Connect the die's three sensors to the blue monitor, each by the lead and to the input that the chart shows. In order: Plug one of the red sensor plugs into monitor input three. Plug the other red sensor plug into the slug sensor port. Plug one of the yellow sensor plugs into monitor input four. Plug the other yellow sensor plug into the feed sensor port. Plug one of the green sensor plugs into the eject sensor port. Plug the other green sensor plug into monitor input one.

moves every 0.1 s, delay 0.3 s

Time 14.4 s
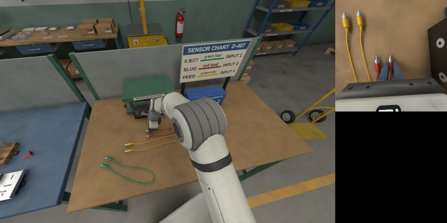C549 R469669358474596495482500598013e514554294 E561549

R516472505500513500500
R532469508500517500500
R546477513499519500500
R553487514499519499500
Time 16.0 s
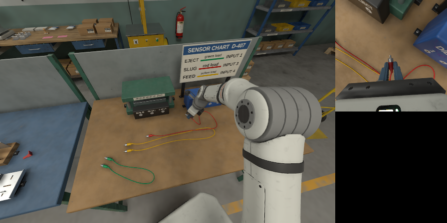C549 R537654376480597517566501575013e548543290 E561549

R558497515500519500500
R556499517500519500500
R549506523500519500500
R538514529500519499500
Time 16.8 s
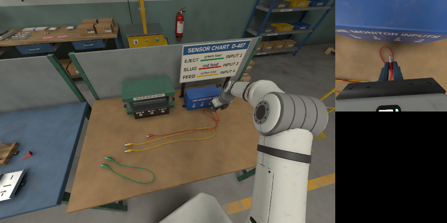C549 R576657393492597523595500531013e564556299 E561549

hold
hold
hold
R499500500500501500500
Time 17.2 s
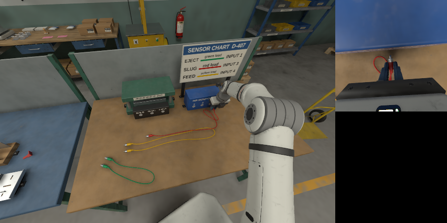C549 R576661398494597523597500522013e563561303 E561549

hold
hold
hold
hold
hold
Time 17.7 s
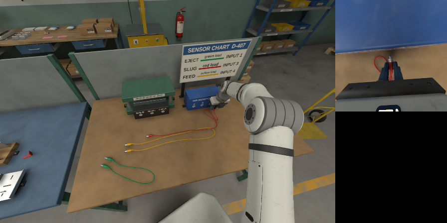C549 R576661398495597523598500521013e563561303 E561549

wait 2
R500499502
R499499504501499500500
R498499505
R498500506
R499499506
R499500506
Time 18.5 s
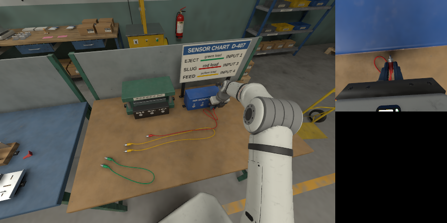C549 R576661399494597524597500522013e563562303 E561549

R499500506
R498500506
R498500506
R498500507
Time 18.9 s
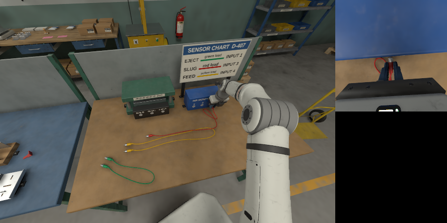C549 R575660402494597524598500522013e563564305 E561549

R498500509
R497500510
R497500511
R497500511
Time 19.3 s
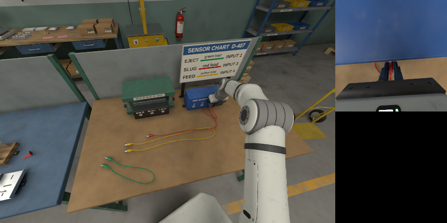C549 R575660403494597523597500522013e563566306 E561549

R500500501500500500500
R500500501501500500500
hold
hold
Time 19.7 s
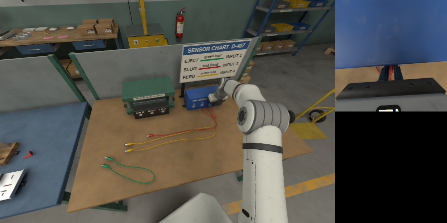C549 R575660404495597522598500522013e563567307 E561549

hold
hold
R500500499501500500500
R500500498
hold
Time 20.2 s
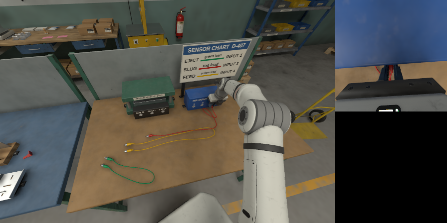C549 R575660404494597523597500522013e563567306 E561549

hold
hold
hold
hold
R500499500500500500500
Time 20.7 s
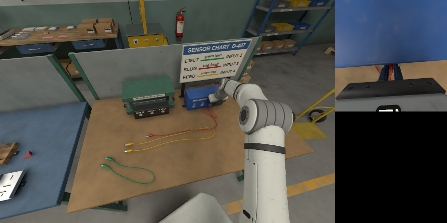C549 R575660404494597524598500522013e563566305 E561549

hold
hold
hold
R500499500500500500510
R500499500500500500507
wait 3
R500500499
R500500499500500500513
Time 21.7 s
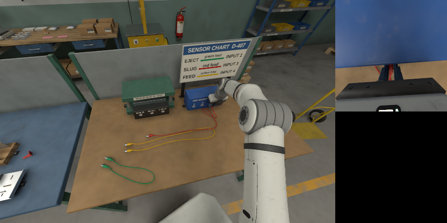C549 R575660404494597524598500522014e563566306 E561549

R500492496500499500500
R498483492500497500500
R486476484500492500500
R471476478500485500500
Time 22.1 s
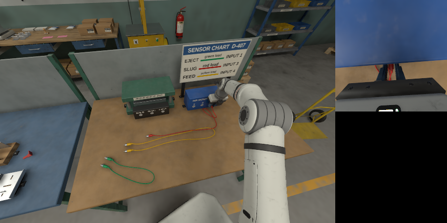C549 R575660404494597524597500522020e563565305 E561549

R457483475500481500500
R450492474500480500500
R447499474500481500500
R447500474500480500500
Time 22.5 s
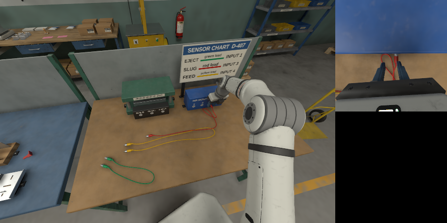C549 R567651397491597523593500536033e558554299 E561549

R447499473500480500500
R447499474500480500500
R447500474500481500500
R447500473499481500500
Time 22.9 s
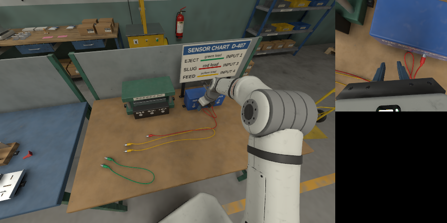C549 R547650386485597520580500560033e550546293 E561549

R447500473499480501500
R447499473500480501500
R447500474500480501500
R447500473500481500500
